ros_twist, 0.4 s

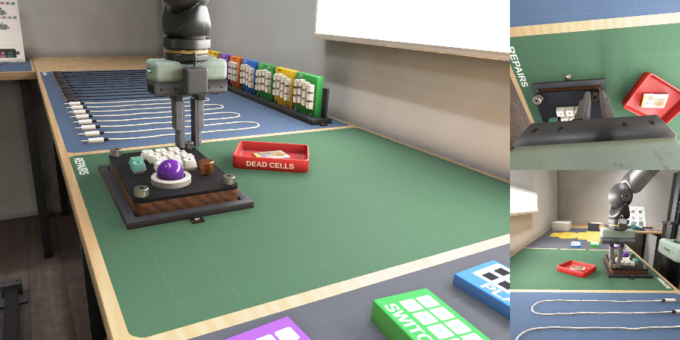R 333 -450 44, 0 0 -100, 3 -100 0, 15. Base. Camera -315 -247 235, 84 -42 -34, -43 -90 3

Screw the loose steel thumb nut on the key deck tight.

twist: {linear: {x: 0.000, y: 0.000, z: 0.000}, angular: {x: 0.01, y: 0.00, z: -1.43}}
gripper: {position: 0.000}
cmd_vel: {linear: {x: 0.000, y: 0.000}, angular: {z: 0.000}}
